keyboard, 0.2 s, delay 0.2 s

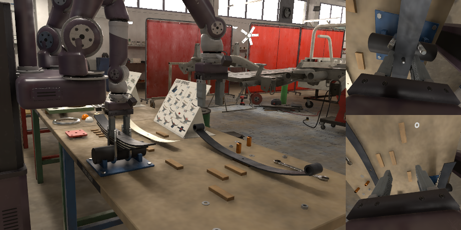R 121 151 936, 1 100 1, -85 1 -52, 58. L -195 301 1100, 0 100 0, -85 0 -52, 45. Base. Camera 425, 0 20 98, 100 -2 0

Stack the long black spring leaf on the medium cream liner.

L> f2 z15
